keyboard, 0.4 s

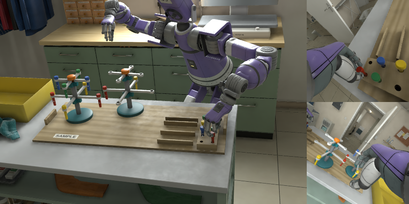R -296 629 1920, -6 93 -37, -16 -38 -91, 46, tips 15 16 124, 24 77 125, 6 77 125, -10 40 66. L 176 840 1240, -3 100 4, 83 0 56, 14, tips 15 -33 124, 24 -63 125, 6 -61 125, -10 -40 61. Base. Camera 934, -4 48 88, 100 9 0

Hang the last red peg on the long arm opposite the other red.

R> x1 L> a13 r52 w17 q6 x14 thumb -1 1 0 ring 0 -1 -4
